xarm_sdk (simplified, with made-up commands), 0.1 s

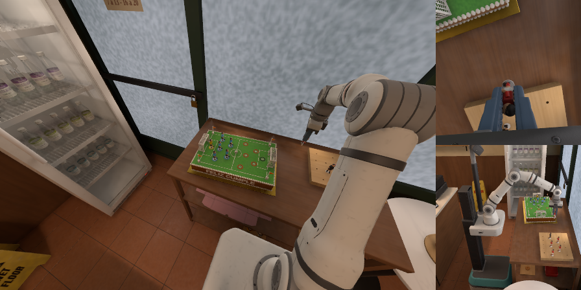R 654 -24 178, 1 0 -100, 99 -14 1, 12. Base. Camera -2 181 679, 64 26 -72, 38 -92 0
arm.set_servo_cartesian([653.7, -23.7, 178.0, 179.4, 0.2, 81.7])
arm.set_gripper_position(96)
base.move(0.0, 0.0, 0.0)

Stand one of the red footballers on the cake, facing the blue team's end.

arm.set_servo_cartesian([642.9, 47.0, 188.5, 179.8, -0.3, 65.5])
arm.set_gripper_position(73)
